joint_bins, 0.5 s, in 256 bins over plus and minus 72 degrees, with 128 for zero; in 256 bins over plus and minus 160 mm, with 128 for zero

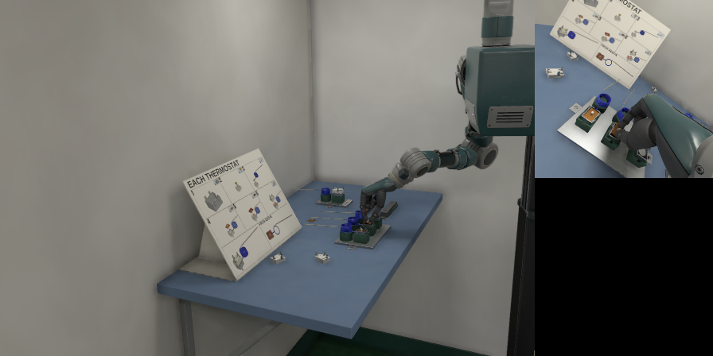R joints -13 33 -36 128 -19 -67 66, 373 -97 62, 17 12 -98, 97 -19 15, 0, tips 15 39 124, 16 56 125, 7 44 66, -10 42 59, -22 41 53. Torso joints 784. Base. Camera 365 1502 642, 19 -94 -27, -98 -19 -5

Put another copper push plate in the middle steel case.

131 128 128 127 136 123 124 0 128 129 128 129 129 128 128 128 130 128 127 130 129 127 130 128 128 128 128
